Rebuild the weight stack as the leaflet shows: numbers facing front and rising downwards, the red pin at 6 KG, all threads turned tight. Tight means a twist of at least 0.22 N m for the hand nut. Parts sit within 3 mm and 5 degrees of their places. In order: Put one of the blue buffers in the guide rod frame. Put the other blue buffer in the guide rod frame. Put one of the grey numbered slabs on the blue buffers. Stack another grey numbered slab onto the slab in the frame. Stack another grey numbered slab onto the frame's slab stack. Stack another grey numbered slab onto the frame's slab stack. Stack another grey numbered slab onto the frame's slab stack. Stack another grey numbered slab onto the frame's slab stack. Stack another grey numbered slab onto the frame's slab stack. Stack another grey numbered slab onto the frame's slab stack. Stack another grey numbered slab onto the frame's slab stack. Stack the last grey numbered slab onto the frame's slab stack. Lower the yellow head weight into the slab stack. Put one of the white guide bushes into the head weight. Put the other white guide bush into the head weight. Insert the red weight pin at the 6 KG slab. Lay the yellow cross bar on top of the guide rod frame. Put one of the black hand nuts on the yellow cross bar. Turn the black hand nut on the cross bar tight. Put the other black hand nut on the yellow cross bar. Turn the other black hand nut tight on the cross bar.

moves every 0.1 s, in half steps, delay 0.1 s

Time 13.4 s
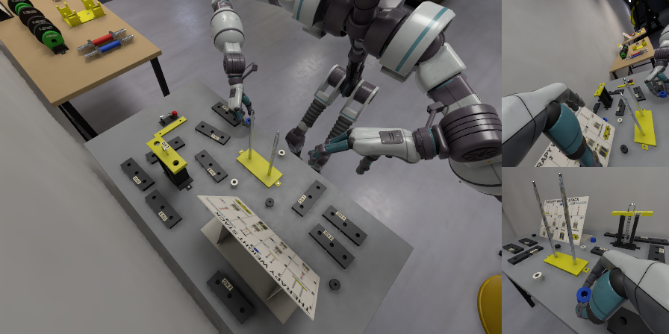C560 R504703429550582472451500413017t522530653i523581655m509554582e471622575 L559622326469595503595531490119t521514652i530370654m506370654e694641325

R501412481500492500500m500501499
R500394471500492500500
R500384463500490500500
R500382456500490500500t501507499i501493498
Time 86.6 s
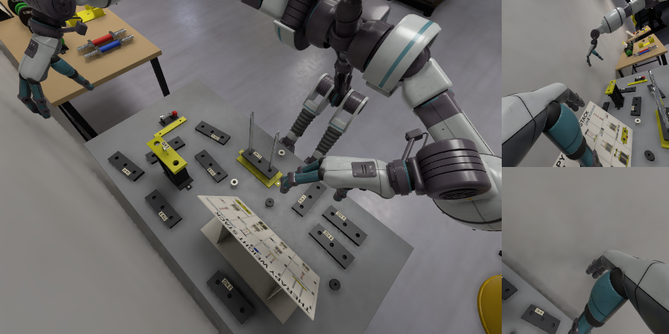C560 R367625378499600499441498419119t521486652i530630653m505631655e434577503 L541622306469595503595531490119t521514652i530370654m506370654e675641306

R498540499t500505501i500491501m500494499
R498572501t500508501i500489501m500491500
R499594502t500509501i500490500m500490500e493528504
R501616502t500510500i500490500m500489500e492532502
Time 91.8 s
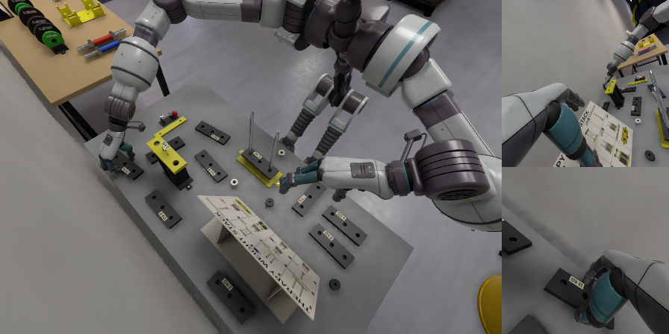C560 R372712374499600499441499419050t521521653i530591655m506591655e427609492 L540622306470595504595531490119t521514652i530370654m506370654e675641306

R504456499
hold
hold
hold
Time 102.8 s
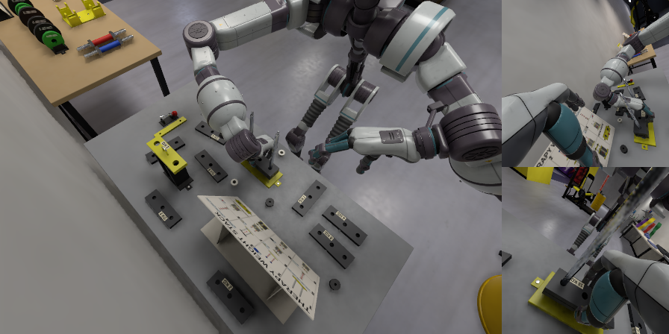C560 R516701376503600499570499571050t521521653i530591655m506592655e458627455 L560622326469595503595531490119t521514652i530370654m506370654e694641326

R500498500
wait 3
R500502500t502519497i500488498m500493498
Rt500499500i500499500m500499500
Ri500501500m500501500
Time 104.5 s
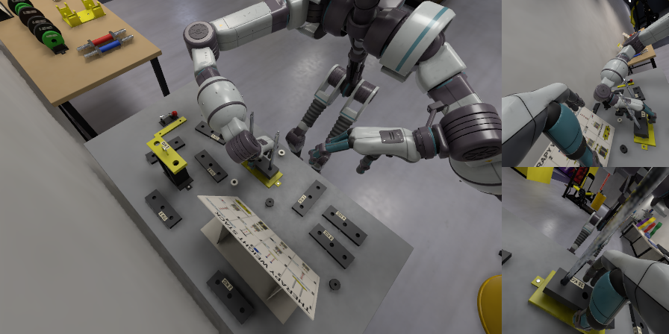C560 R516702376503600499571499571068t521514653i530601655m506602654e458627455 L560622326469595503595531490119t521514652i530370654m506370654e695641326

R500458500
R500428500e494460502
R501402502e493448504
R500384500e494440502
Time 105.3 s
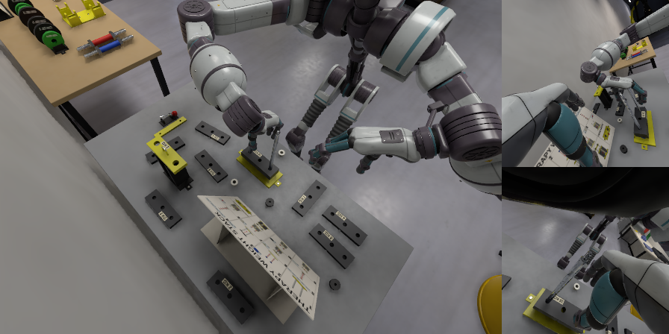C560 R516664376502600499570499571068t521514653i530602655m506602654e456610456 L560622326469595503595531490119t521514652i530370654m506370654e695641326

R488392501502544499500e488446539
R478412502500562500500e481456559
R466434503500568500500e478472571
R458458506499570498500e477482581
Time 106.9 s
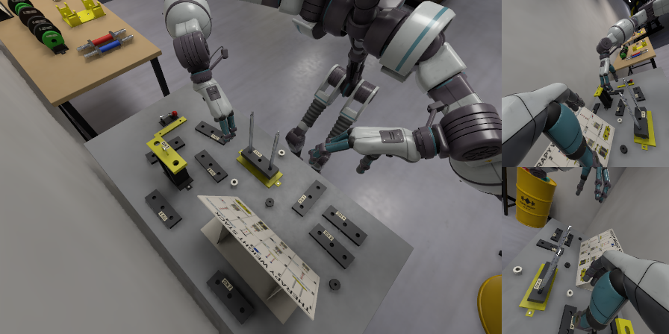C560 R479657379500600500544499410070t521513653i530603655m506603654e448595512 L560622326469595504595531490119t521514652i530370654m506370654e695641326

R447582504498568501500
R449586504498568501500
R449590504499568502500e496548509
R449594504499570502500
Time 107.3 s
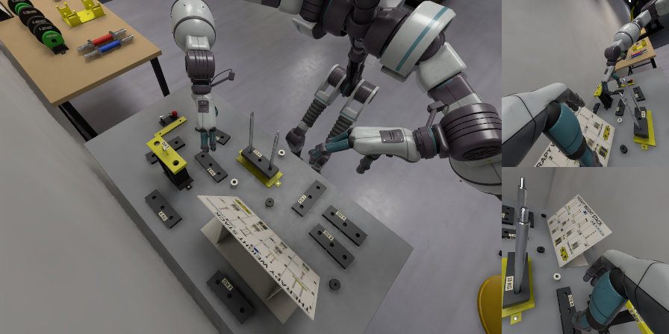C560 R468674380501600499495499400070t521513653i530603655m506603654e448597518 L560622326469595503595531490119t521514652i530370654m506370654e695641326

R454596505499572502500
R462590505499568502500
R469578502499564504500
R477560500499554504500e497534459
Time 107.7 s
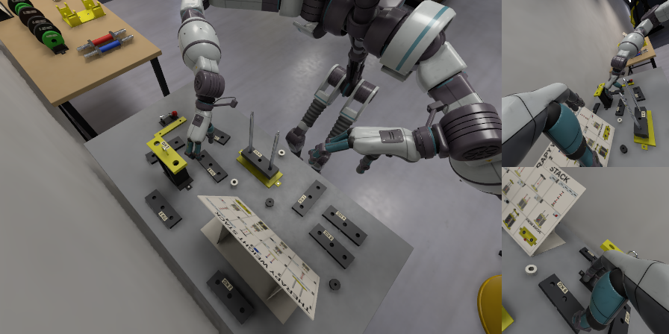C560 R458693381501600499446500416070t521513653i530603655m506603654e447609515 L560622326469595503595531490119t521514652i530370654m506370654e695640326

R488540501499542502500
R496522501499526502500
hold
R500504500501502502500
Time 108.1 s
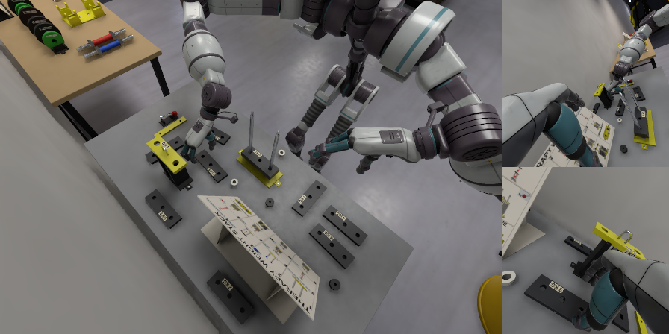C560 R456700381500600498426499433070t521513653i530603655m506603654e447615509 L560622326469595503595531490119t521514652i530370654m506370654e694641326

hold
hold
hold
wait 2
R520510488
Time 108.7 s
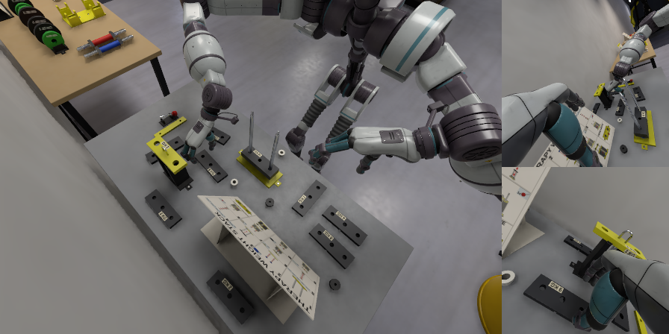C560 R456700381499600499426498433070t521513653i530603655m506603654e446615509 L560622326469595503595531490119t521514652i530370654m506370654e694641326

R535522478
R537538475
R524548483e502520464
R514548492
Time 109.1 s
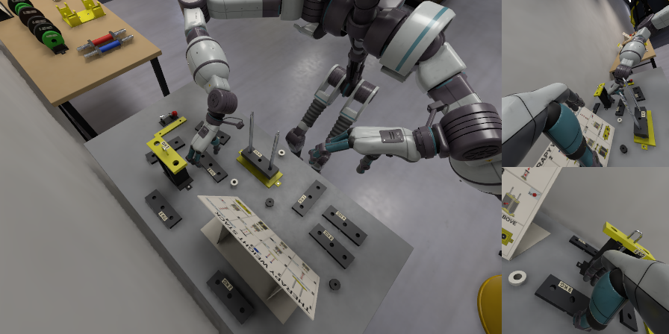C560 R462705377499600499426498433070t521513653i530603655m506603654e447619503 L560622326469595503595531490119t521514652i530370654m506370654e694641326

R503536497
R502530501500500500500
R500524500
R500512500
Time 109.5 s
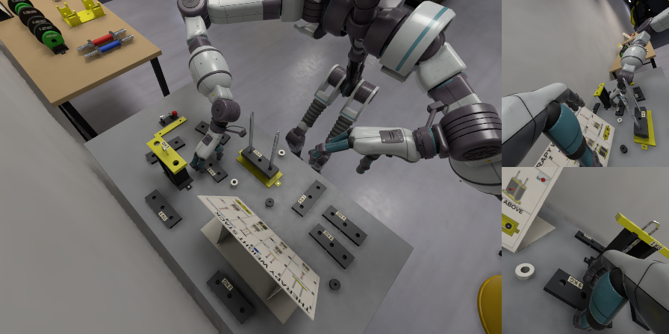C560 R463713376499600499426499433070t521513653i530603655m506603654e447623500 L560622326469595503595531490119t521514652i530370654m506370654e694641326

R500506500
Rt501501500
hold
Rt501503501i500499500m500499501
Rt501506501i500495500m500495501
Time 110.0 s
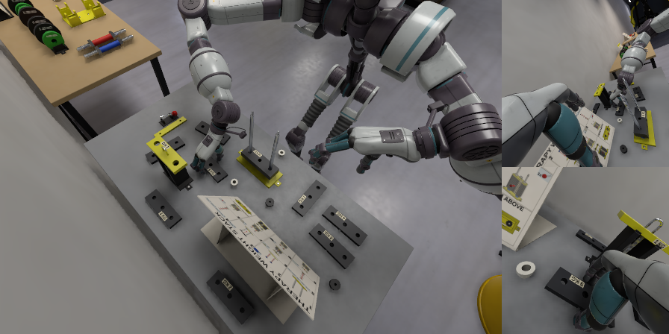C560 R464714376499600499426499433070t520512653i530603655m506603654e447623500 L560622326469595503595531490119t521514652i530370654m506370654e695641326

Rt501510500i500492500m500492500
Rt501511500i500490500m500490500
Rt501511500i500489500m500489500
Rt501511500i500500499m500501500
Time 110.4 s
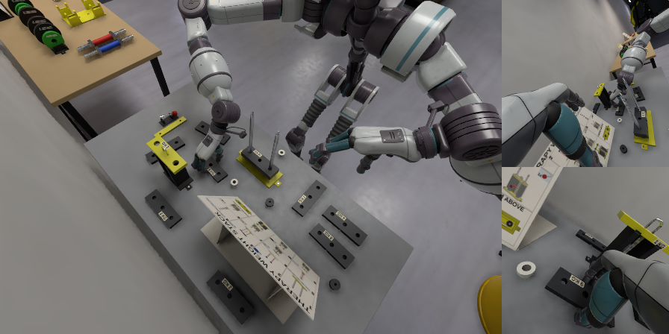C560 R464714376500600499426499433057t521518654i530595655m506595655e447623500 L560622326469595503595531490119t521514652i530370654m506370654e695641326

Rt501511499i500503499m500503499
Rt501512498i500490498m500494498
Rt503524495i499479497m500487497
Rt504535490i499473494m500484496
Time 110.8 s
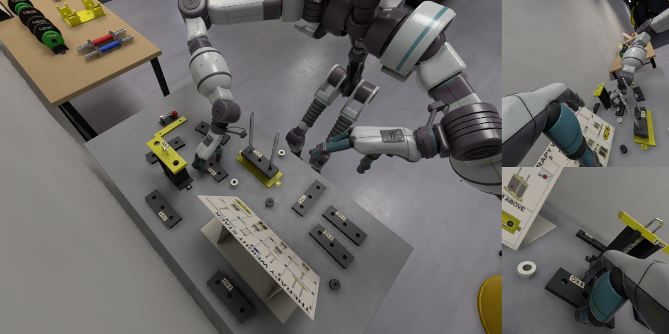C560 R464714376500600499426499433052t521522653i530594654m506594654e447623500 L560622326469595503595531490119t521514652i530370654m506370654e695641326

Rm501487497
R499502502t504538490i500476494m501487497
R499498502t504537491
R498498501
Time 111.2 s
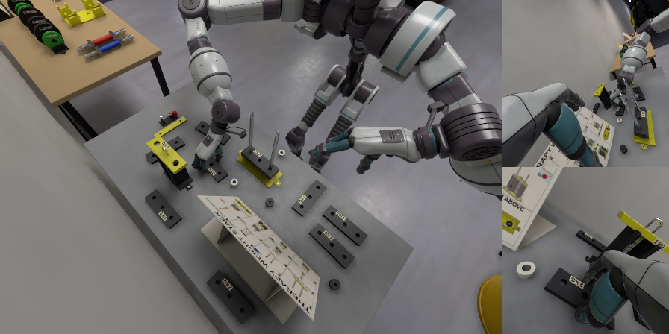C560 R464714376499600499426499433050t521522653i530591654m506592655e447623500 L560622326469595503595531490119t521514652i530370654m506370654e695641326

hold
R500494500
R500486500
R500470500
R500454500e497472505
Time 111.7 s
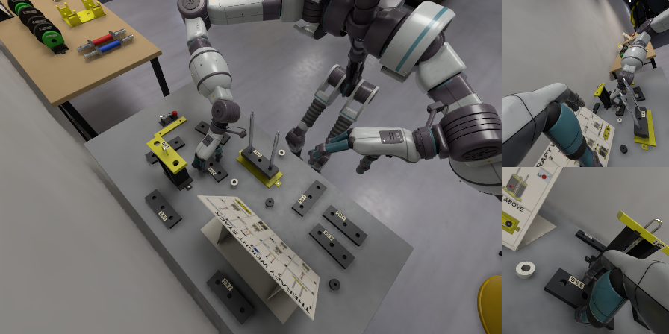C560 R463713377499600499426499433050t521521653i531591654m506592655e447623500 L560622326469595503595531490119t521514652i530370654m506370654e695641326

R502450499
R502450499
R500466500
hold
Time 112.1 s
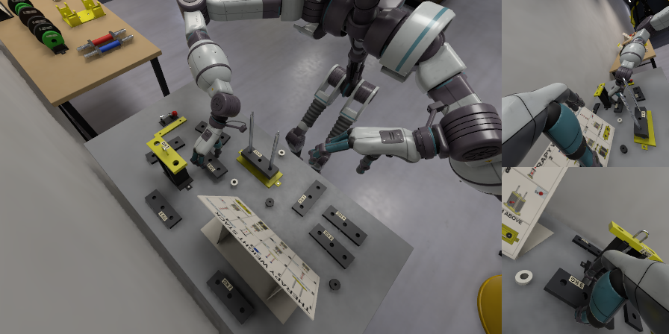C560 R463704376499600499426498433050t521521653i531591654m506591655e447619501 L560622326469595503595531490119t521514652i530370654m506370654e694641326

hold
hold
hold
Re500478492
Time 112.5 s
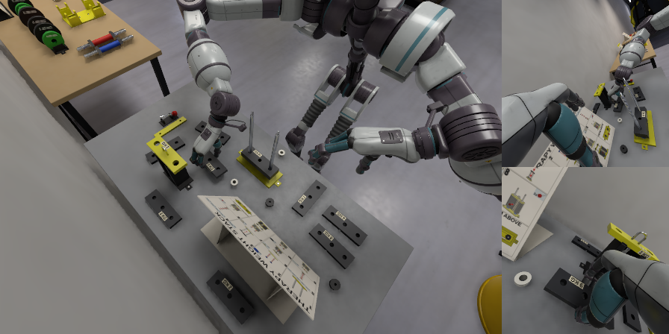C560 R463704376499600499426498433050t521521653i531591654m506591655e447618501 L559622326469595503595531490119t521514652i530370654m506370654e694641326

Re499454482
R502492499e500442477
Re501430473
Re503434474
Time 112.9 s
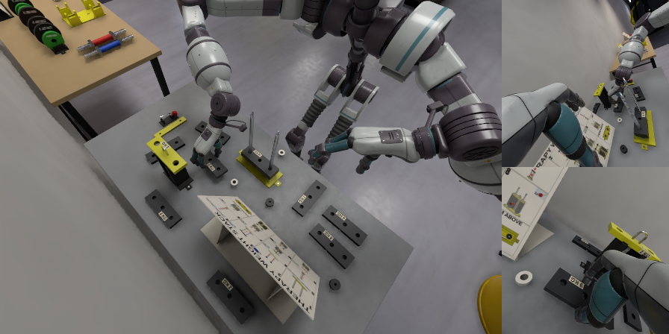C560 R463705376499600499426498433050t521521653i531591654m506591655e446612499 L559622326470595503595531490119t521514652i530370654m506370654e694641326

Re505438474
Re506438471 Le500502500
Re508438475
Re510440470
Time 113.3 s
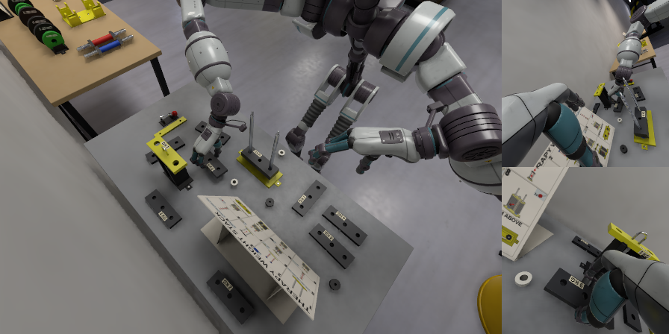C560 R463705376499600499426498433050t521521653i531591654m506591655e447599493 L560622326469595503595531490119t521514652i530370654m506370654e694641326

Re514440467
Re511454474 Le507494502
hold
hold
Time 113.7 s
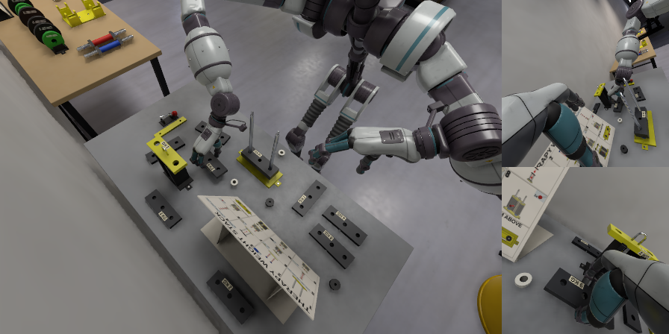C560 R463705376499600499426498433050t521521653i531591654m506591655e449588487 L560622326469595504595531490119t521514652i530370654m506370654e695640326

hold
hold
Rt503538490
R501486502500496500500
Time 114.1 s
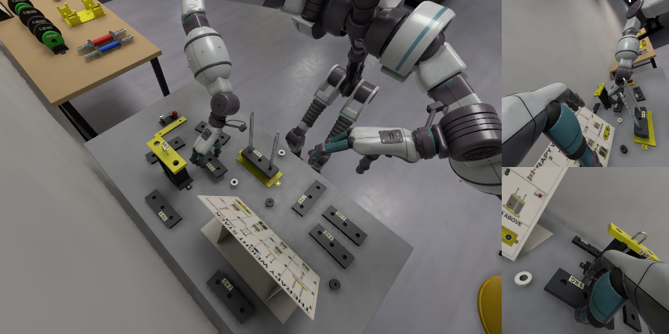C560 R463705376499600499426498433050t521521653i531591654m506591655e449588487 L559622326469595503595531490119t521514652i530370654m506370654e695640326

R500470508500482500500e495498543
R501448518500466500500e492506581
R508426537500452500500e493510616
R515406552499442498500e502498632
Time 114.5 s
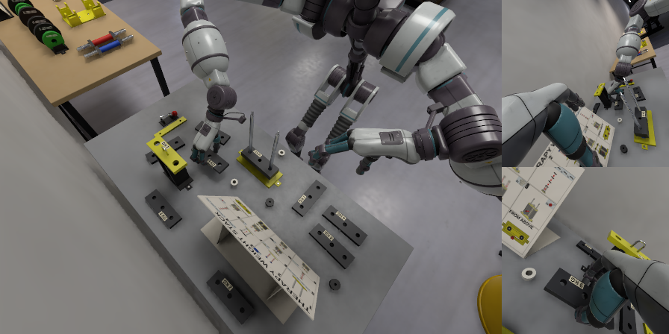C560 R463698379498600499439499421050t521521653i531591654m506592655e449588495 L560622326469595504595531490119t521514652i530370654m506370654e695640326

R525398559499438498500
R530396554499440498500
R533406545499444498500
R534418538501448498500
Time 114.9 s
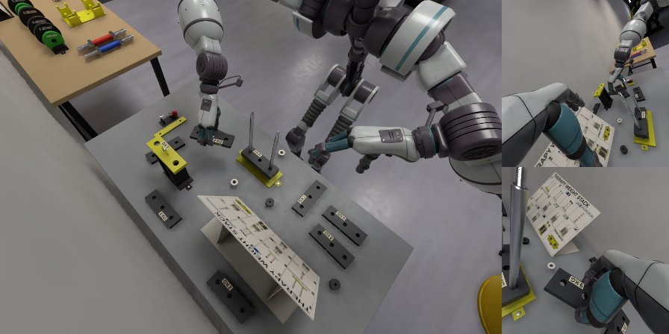C560 R468678391499600499479498402050t521521653i531591654m506592655e450584521 L560622326469595503595531490119t521514652i530370654m506370654e695640326

R531422537502450499500e516492556
R534420534502448499500e507528554
R538420533501446498500e501546541
R544414529501440498500e498540523
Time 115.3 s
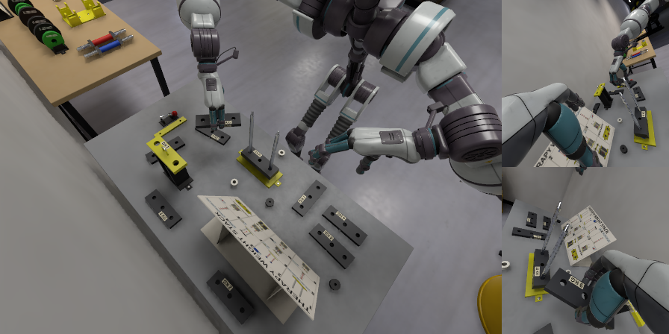C560 R475662398498600498517499401050t521521653i531591654m506592655e454583534 L560622326469595504595531490119t521514652i530370654m506370654e695640326

R551412525501434498500e498516499
R554414516503432497500e494496479
R554418508503432497500e491484455
R554428499503430497500e488480437
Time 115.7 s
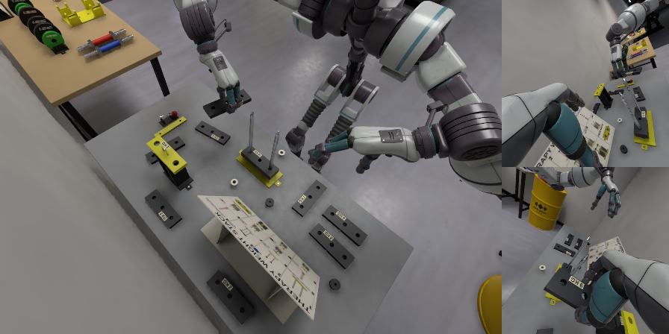C560 R485645403499600498560499420050t521521653i531591654m506592655e453587536 L560622326469595503595531490119t521514652i530370654m506370654e695640326

R554434491502430499500e489474422
R555442482502432499500e489476408
R555446474504432499500e491476393
R554456464504430499500e494478381
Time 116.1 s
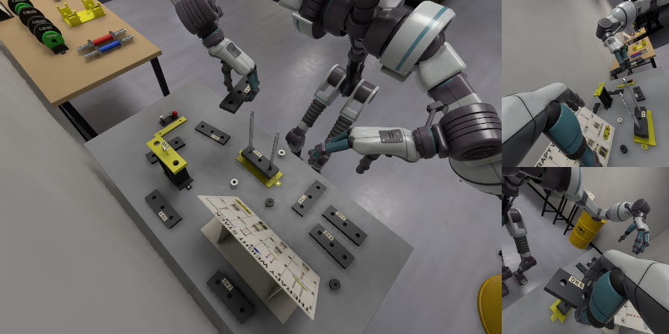C560 R497633401500600498592499460050t521521653i531591654m506592655e451583521 L560622326470595503595531490119t521514652i530370654m506370654e695640326

R552464456502430499500e500480373
R552472450502432499500e507484363
R549480447502432501500e515486361
R546492441502432501500e523490359
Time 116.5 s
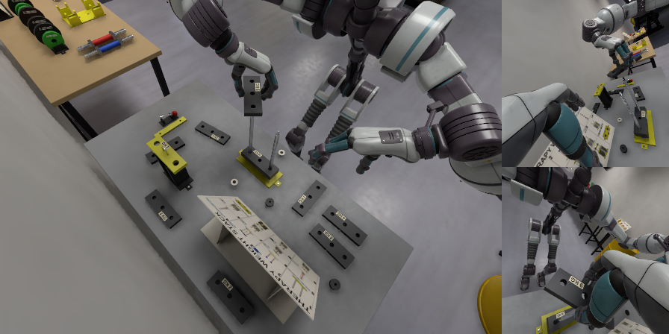C560 R507627392501600498599499510050t521521653i531591654m506592655e450579496 L560622326470595503595530490119t521514652i530370654m506370654e695640326

R543502440502432501500e529498361
R536514444502436501500e533506372
R528522453502442501500e532510393
R519522470501454502500e529496425
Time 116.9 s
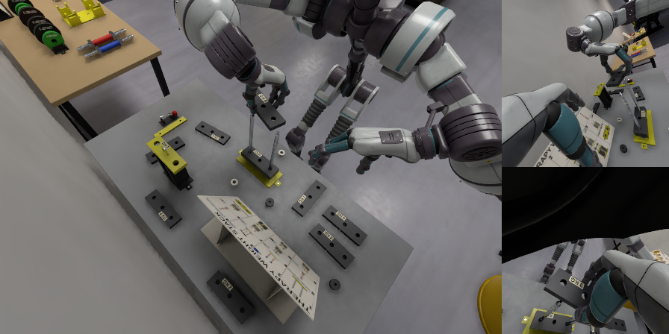C560 R515629379502600500583499556050t521521653i531591654m506592655e456580467 L560622326470595503595530490119t521514652i530370654m506370654e695640326

R509518487501468502500e521488457
R504508499501482502500e510492483
Re503498495
hold
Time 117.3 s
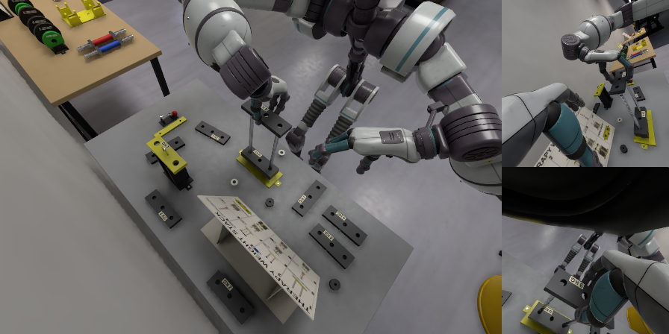C560 R517633376501600500570499572050t521521653i531591654m506592655e460580456 L560622326469595503595531490119t521514652i530370654m506370654e695640326

R500496500
hold
Rt504537490m500486495
hold
